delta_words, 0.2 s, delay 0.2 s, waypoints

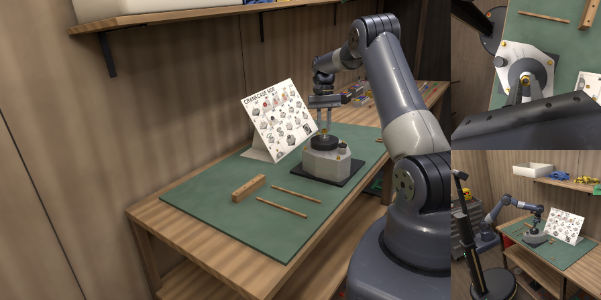R 313 401 1012, -7 95 -31, -97 0 23, 18. Base. Camera 581, -5 40 92, 99 13 0

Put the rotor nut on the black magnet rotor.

R right 1 down 9 tipaway 0 close 8 B500500500
